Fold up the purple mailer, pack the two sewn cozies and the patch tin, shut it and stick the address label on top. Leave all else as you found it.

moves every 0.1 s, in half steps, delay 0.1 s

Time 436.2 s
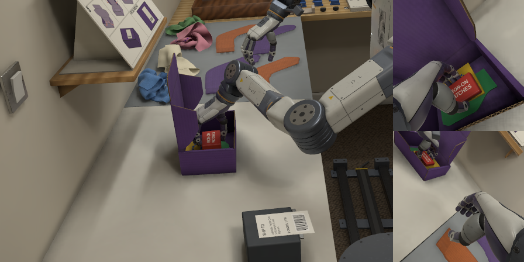C528 R538666673495600499405495470049t515515624i521579625m504579625r487579621l473581609e626605734 L490694600501600500600499492051t515489624i521422625m504423625r487423622l472427609e548650521

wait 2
Lt500488499i500506499m501505499
Lt500496500i500502500m500502500r500501500
Lt500501500i500499500m500499500r500499500l500499500
Lt500503500i500497500m500497500r500496500l500496500
Lt500505500i500495500m500494500r500494500l500494500
Lt500509500i500489500m500488500r500488500l500484499
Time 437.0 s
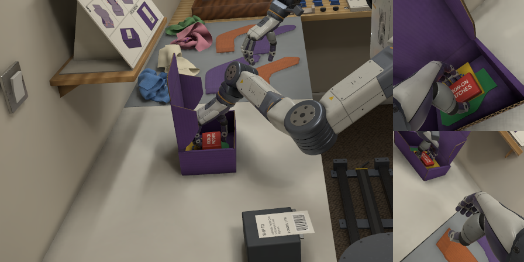C528 R538666673495600499405495470049t515515624i521579625m504579625r487579621l473581609e626605734 L490695600500600500600500492056t515491624i521420625m504421626r487421622l472424609e548650521

Lt500505500i500491500m500491500l500486499
Lt500502500
Li500499500
Lt500499500l500499500
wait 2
L500480500
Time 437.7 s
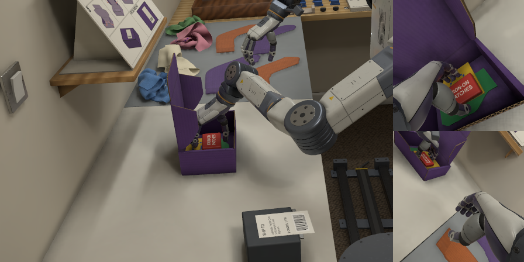C528 R538666673495600499405495470049t515515624i521579625m504579625r487579621l473581609e626605734 L490695600500600500600500492070t515496624i521411626m504411626r487410622l472408608e548650521

L504456500e489478494
L511428498e485466490
L524416494
L547418473500502500500
L564434443500506500500
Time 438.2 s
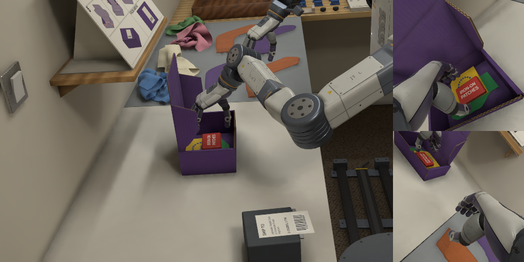C528 R538666673495600498405495470049t515515624i521579625m504579625r487579621l473581609e626605734 L494680599500600500600500492070t515496624i521411626m504411626r487410622l472408608e546645519

L567458408500510500500
L556478386501512498500e546486378
L549488375499512497500
L548490373499512497500
L550490373498512499500
